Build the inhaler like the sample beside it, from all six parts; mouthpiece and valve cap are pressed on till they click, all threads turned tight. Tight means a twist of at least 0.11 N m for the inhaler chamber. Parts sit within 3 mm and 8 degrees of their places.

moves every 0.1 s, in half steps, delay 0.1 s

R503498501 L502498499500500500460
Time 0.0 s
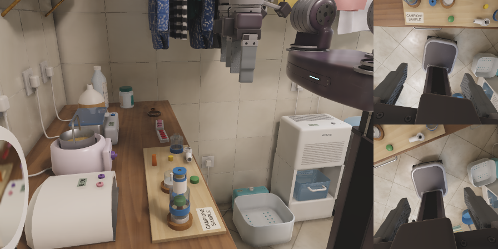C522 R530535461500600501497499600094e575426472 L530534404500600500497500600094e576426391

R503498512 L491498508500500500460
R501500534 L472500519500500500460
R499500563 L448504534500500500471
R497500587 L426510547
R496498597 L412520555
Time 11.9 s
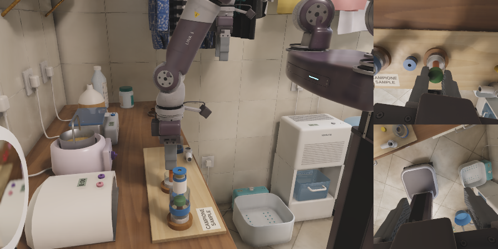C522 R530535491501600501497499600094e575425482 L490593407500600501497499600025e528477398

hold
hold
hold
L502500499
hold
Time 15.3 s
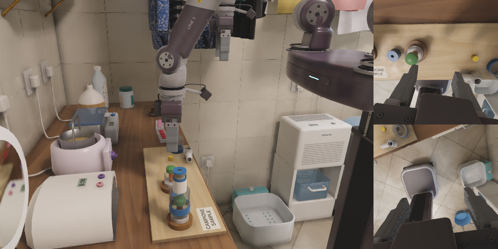C522 R530535491501600501497499600094e575425482 L491583426500600500502500600060e533472411

L504492606502504499500
L505504605502506499500
L503516602502506499500
L505528592503506501500
L504536574503506501500
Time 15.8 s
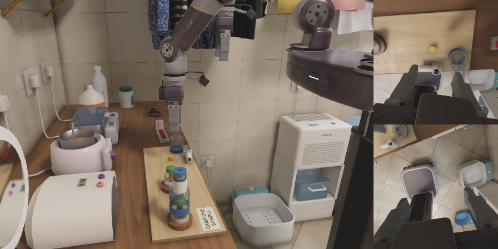C522 R530535491501600501497499600094e575425482 L492584456501600500507500600060e536483426

L502538547501506502500
L502534524
L501520506
L502506499
hold
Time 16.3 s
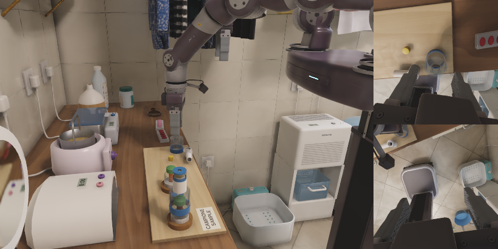C522 R530535491501600501497499600094e575425482 L492591463500600500510500600060e536492430

hold
L502512499
L502526499
L502534499
L502536499
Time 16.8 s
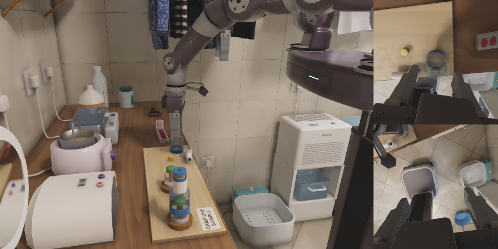C522 R530535491501600501497499600094e575425482 L492595463500600500510500600060e536496430

L502538499
L503536498
L502528499
L502518499
L501508497
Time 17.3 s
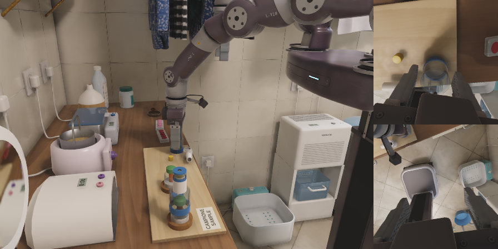C522 R530535491501600501497499600094e575425482 L492604463500600500510500600060e536504430

hold
hold
hold
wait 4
L503496498502500499477
hold
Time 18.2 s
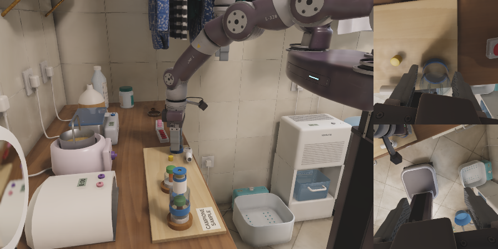C522 R530535491501600501497499600094e575425482 L492604463500600501510499600044e536505430

hold
hold
L501486495
L501466490500502500492
L500442472
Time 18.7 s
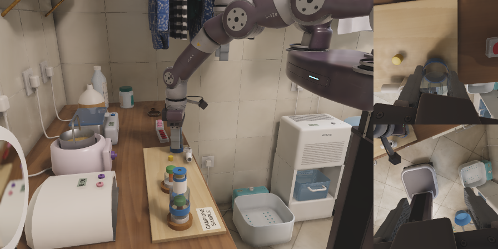C522 R529535491501600501497499600094e575425482 L492602463500600501510499599044e536501430

L501426446
L501424421
L500436403
L499452394
L499462390
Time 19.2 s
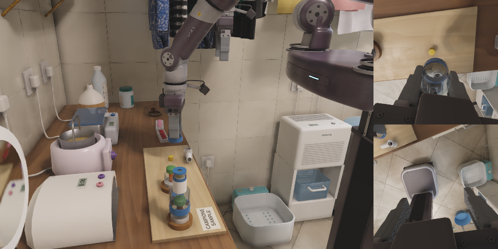C522 R530535491501600501497499600094e575426482 L491585443500600502511498599044e534478418

L500472387
L499482385
L498494388
L499506399
L501516418
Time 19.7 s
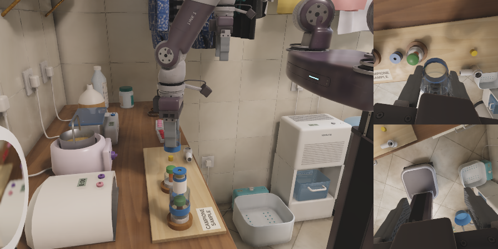C522 R530535491501600501497499600094e575426482 L490582415501600502511498599044e532470402

L500524444
L501522469
L502512487
hold
hold
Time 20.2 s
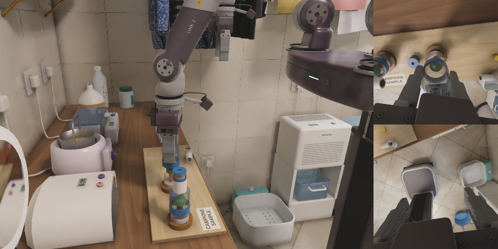C522 R530535491501600501497499600094e575425482 L490586407501600501511499599044e530473398

hold
L502502499
L502508499
L503510501
L503510501
L502510499
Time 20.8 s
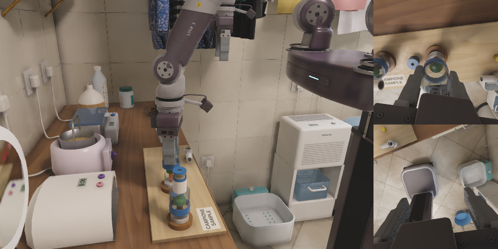C522 R530535491501600501497499600094e575425482 L490588407501600501511499599044e530474398

L502510499
L502510499
L502510499
L502510499
L502510499
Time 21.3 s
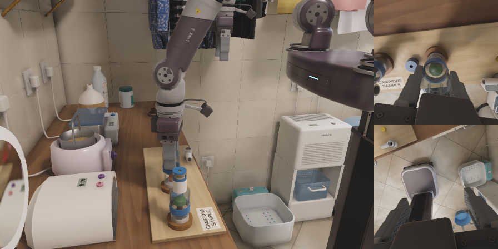C522 R530535491501600501497499600094e575425482 L490591407501600501511499599044e529477398

L502510499
L502508499
L502504499
hold
hold
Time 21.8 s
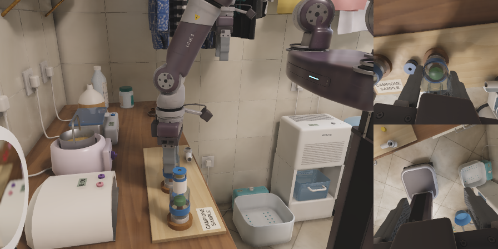C522 R530535491501600501497499600094e575425482 L490594407501600501511499599044e528479398

L502502499500496500510
L500504500500490500500
L500502500500478500500
L503498501501464502500
L503498501501436502500
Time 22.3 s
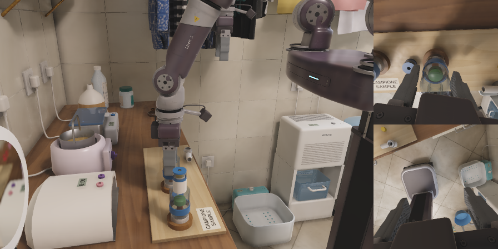C522 R529535491501600501497499600094e575425482 L490594407500600501495499600054e528479398

L502498499500410500500
L502498499500398500500
L502498499500394500500
L502498499500394500500
L502498499500392500500
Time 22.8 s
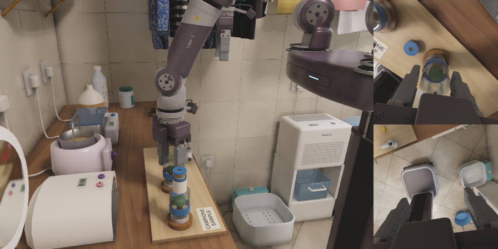C522 R530535491501600501497499600094e575425482 L490594407500600501414499551054e528479398

L502498499500394500500
L502500499500396500500
L502500499500396500500
L502498499500402500500
L502498499500436500500
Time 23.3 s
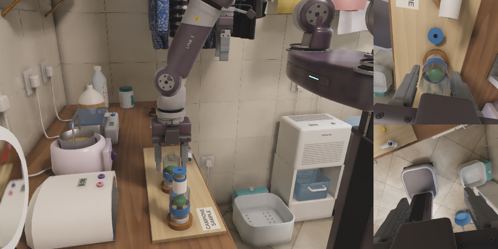C522 R530535491501600501497499600094e575425482 L490595407500600500405500470054e528479399

hold
hold
hold
L502498499498502501483
L502498499498504501500
L502498499500510500500
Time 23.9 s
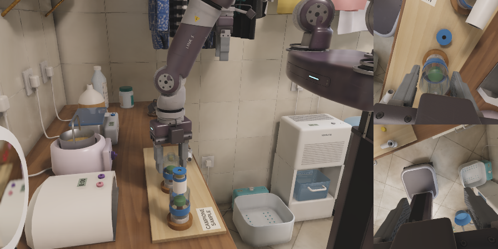C522 R530535491501600501497499600094e575425482 L490595407499600499408499460044e528479399

L502498499500514500500
L502502499500536500500
L503506501500570500492
L503510501502596499500
L503512501502606499500
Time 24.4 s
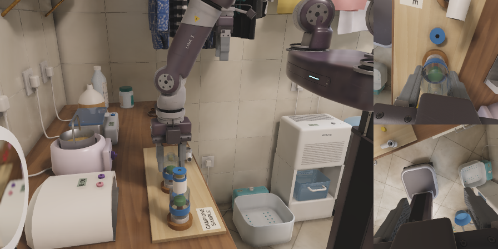C522 R530535491501600501497499600094e575425482 L490595407499600499400499506044e528480399

L503510501502606499500
L503510501500606500500
L503510501500608500500
L502508499502610499500
L503508498502606499500
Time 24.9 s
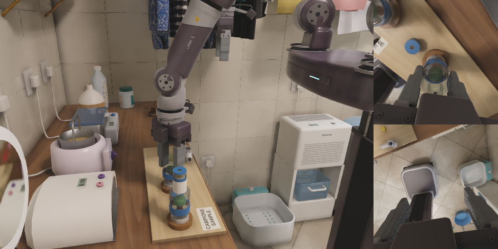C522 R530535491501600501497499600094e575426482 L490595407499600500441500581044e528480399

L504508500500606500500
L504508500500608500500
L503510498500608500500
L503510498500608500500
L503508498500608500500
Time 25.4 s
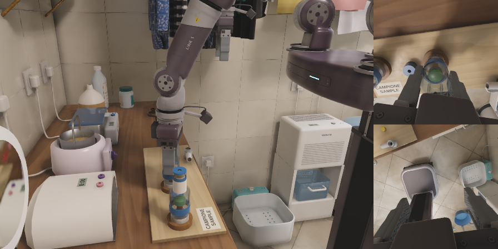C522 R530535491501600501497499600094e575426482 L490595407500600501541499591044e528480398

L503508498500608500500
L503510498500606500500
L503510498500608500500
L503510498500608500500
L503510498500608500500
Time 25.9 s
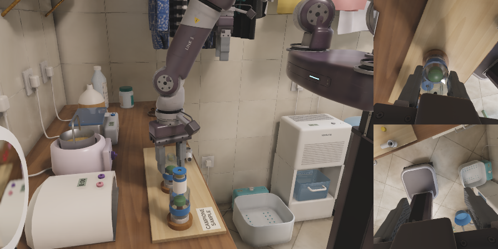C522 R530535491501600501497499600094e575426482 L490595407501600501596499527044e528480398

L503510498500608500500
L503510498500606500500
L503510498500606500500
L503510498500584500500
L503510498500544500500
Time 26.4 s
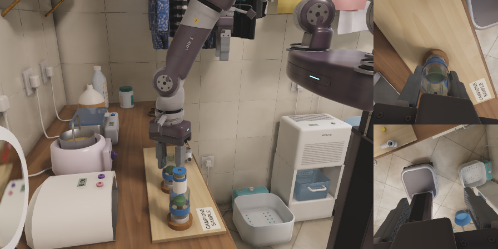C522 R530535491501600501497499600094e575426482 L490595407501600500578499438044e528481399

hold
hold
L502498499500486500510
L502498499500466500500
L502498499500434500500
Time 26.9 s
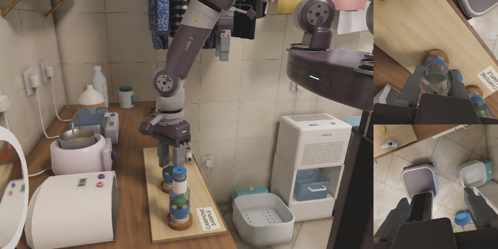C522 R530535491501600501497499600094e575426482 L490595407501600500576499435054e528480399

L504498500498408501500
L504498500498398501500
L503498501500396500500
L502498499500394500500
L502498499500394500500
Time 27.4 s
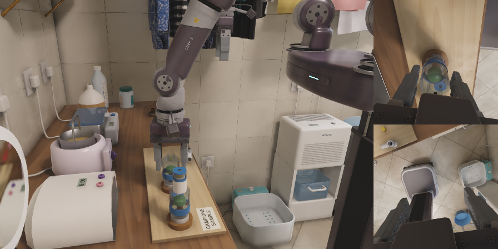C522 R530535491501600501497499600094e575425482 L490595407501600500598499522054e528480399

L502500499500394500500
L502500499500396500500
L502498499500394500500
L502498499501396502500
L502498499501394502500
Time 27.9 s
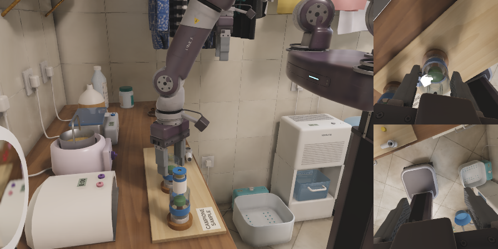C522 R530535491501600501497499600094e575425482 L490595407501600501547499588054e528480398

L502498499500396500500
L500498500500394500500
L500498500500394500500
L502498499500394500500
L502498499500394500500
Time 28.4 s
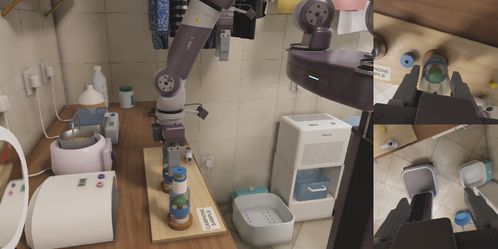C522 R530535491501600501497499600094e575425482 L490595407500600501446499584054e528480399

L502500499500396500500
L502500499500396500500
L502498499500394500500
L502498499500394500500
L502498499501396502500
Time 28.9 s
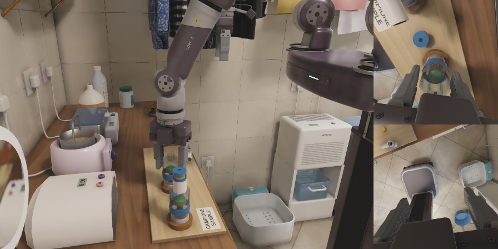C522 R530535491501600501497499600094e575425482 L490595407500600500401500514054e528480399

L502498499501404502500
L502498499500436500500
L502498499500476500500
hold
hold
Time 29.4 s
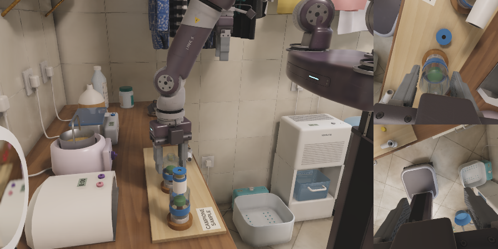C522 R530535491501600501497499600094e575425482 L490595407499600500409499459054e528480399

L503498501500502500483
L503498501500504500500
L502498499500508500500
L502500499500512500500
L502504499500520500500
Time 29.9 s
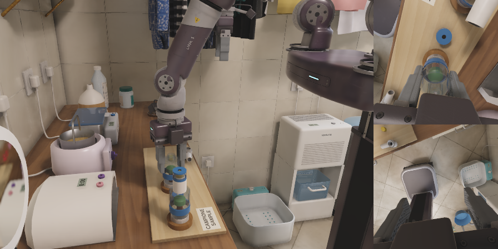C522 R530535491501600501497499600094e575425482 L490595407500600500407500464044e528480399

L502508499500552500492
L502510499500586500500
L502512499500602500500
L502510499500606500500
L503510498501608502500
